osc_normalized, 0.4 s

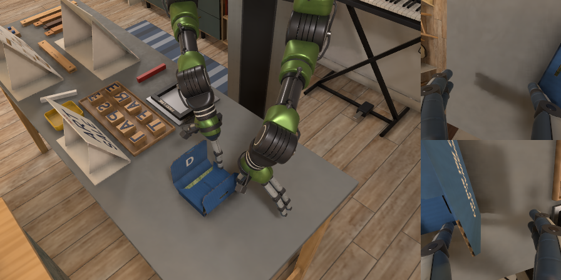R 404 60 54, -6 -14 -99, -40 -91 15, 126, tips 0 -75 145, 12 74 147, -12 73 147. L 487 286 58, 3 24 -97, -13 -96 -25, 126, tips 0 75 145, 12 -74 147, -12 -74 147. Base. Camera 970 445 845, -56 -37 -74, -51 86 -3

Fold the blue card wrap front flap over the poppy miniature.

[0.000, 0.000, 0.000, 0.000, 0.000, 0.000, -1.00, 0.000, 0.000, 0.000, 0.000, 0.000, 0.000, 0.000, 0.000, 0.000, -0.029, -0.022, 0.095, 0.000, 0.000, 0.000, -1.00, 0.000, 0.000, 0.000, 0.000, 0.000, 0.000, 0.000, 0.000, 0.000, 0.000, 0.000, 0.000]
